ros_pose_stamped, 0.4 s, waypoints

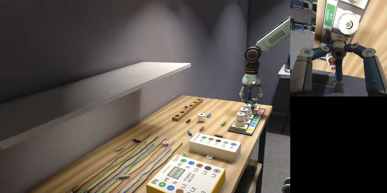R 347 35 86, 0 1 -100, 97 -23 0, 29, tips 0 -23 146, 20 11 146, -19 12 146. Base. Camera 100 1254 514, 59 -75 -30, -80 -60 -9
pose: {position: {x: 0.3466, y: 0.0354, z: 0.0860}, orientation: {x: -0.783, y: -0.622, z: -0.003, w: 0.003}}
gripper: {position: 0.0294}
thumb: {thumb_x: 0.0000, thumb_y: -0.0227, thumb_z: 0.1458}
index: {index_x: 0.0202, index_y: 0.0112, index_z: 0.1457}
middle: {middle_x: -0.0190, middle_y: 0.0116, middle_z: 0.1456}
base: {forward: 0.0000, left: 0.0000, turn_left: 0.000}

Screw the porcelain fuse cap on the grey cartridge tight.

pose: {position: {x: 0.3465, y: 0.0356, z: 0.0867}, orientation: {x: -0.976, y: -0.219, z: -0.001, w: 0.005}}
gripper: {position: 0.0144}
thumb: {thumb_x: 0.0000, thumb_y: -0.0048, thumb_z: 0.1371}
index: {index_x: -0.0027, index_y: -0.0011, index_z: 0.1326}
middle: {middle_x: 0.0034, middle_y: -0.0020, middle_z: 0.1328}
base: {forward: -0.0001, left: 0.0000, turn_left: 0.000}
